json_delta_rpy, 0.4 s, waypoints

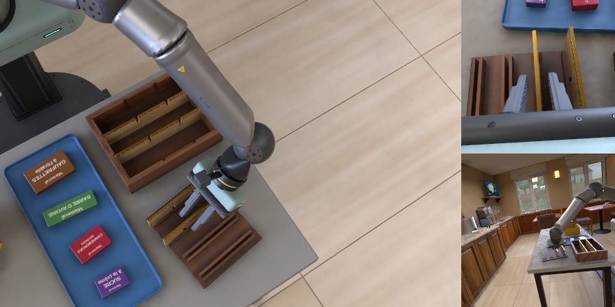R 645 165 51, 10 -66 -74, -99 -15 0, 27. Camera 901 31 1148, -28 23 -93, 54 84 5

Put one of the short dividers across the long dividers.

{"arm": {"position": {"x": 0.0, "y": -0.2, "z": 0.7}, "grip": 0.00}}
